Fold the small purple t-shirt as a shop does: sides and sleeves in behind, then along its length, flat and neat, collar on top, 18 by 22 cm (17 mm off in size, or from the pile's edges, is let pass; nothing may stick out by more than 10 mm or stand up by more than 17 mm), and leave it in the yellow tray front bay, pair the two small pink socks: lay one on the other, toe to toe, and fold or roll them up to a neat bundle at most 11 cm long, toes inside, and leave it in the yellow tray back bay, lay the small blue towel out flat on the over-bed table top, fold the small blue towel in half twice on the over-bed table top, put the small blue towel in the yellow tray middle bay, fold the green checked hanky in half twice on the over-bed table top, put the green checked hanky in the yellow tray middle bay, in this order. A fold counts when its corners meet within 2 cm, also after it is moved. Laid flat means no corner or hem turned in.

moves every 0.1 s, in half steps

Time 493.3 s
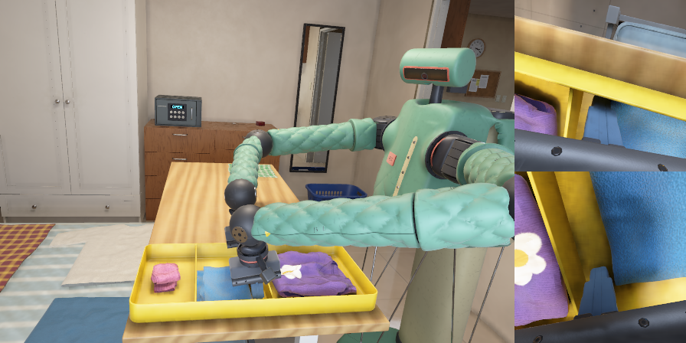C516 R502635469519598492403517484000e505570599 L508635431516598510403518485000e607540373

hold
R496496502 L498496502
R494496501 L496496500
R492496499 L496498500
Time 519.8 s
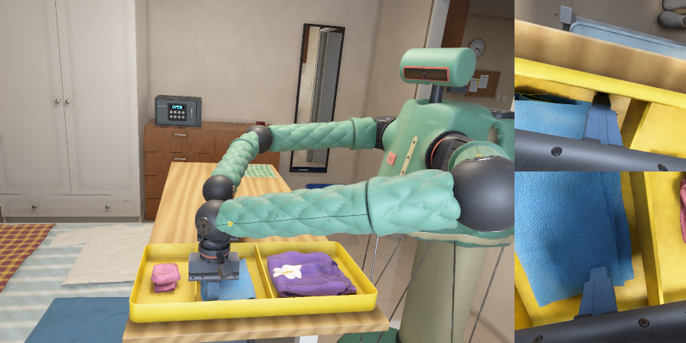C516 R477635469502599490401500484000e504566598 L480635426501600497401500484000e591538381

R496498500 L490500499
hold
L498500500e483502510
hold
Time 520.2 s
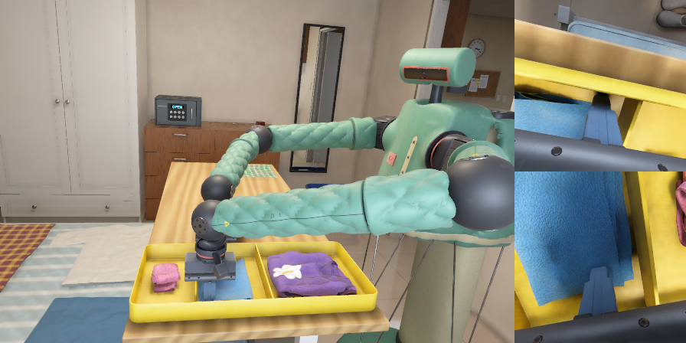C516 R477635469502599490401500484000e504566598 L478635426501600497401500484000e589538382

R500498502
hold
hold
L500500502498500502500
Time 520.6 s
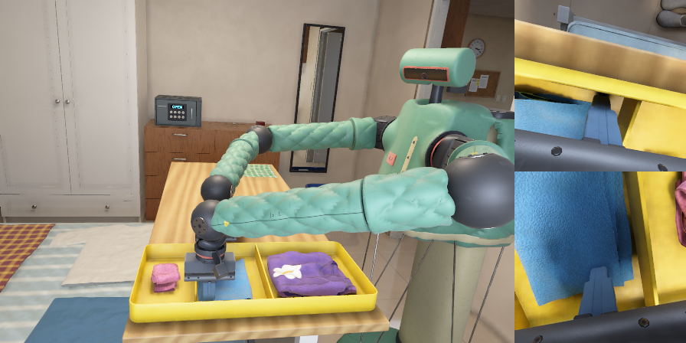C516 R476635469502599490401500484000e504566598 L478635426501600497401500484000e589537382

hold
L500500502499500504500
L498500500499500506500
L496498500499500508500
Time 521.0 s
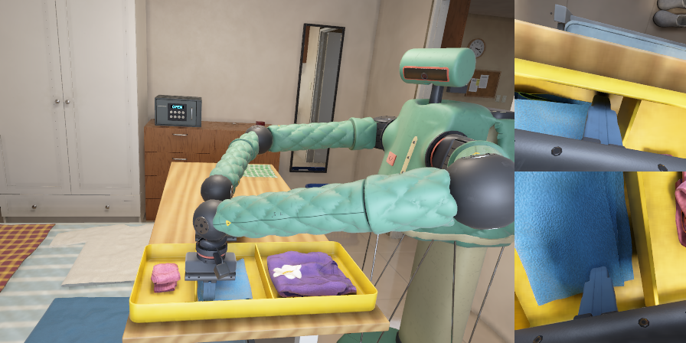C516 R476635469502599490401500484000e504566598 L478635426498600497401497484000e590537381

L496498500497500508500
L496498500497500510500
L494498501497500510500
L494498501497500510500
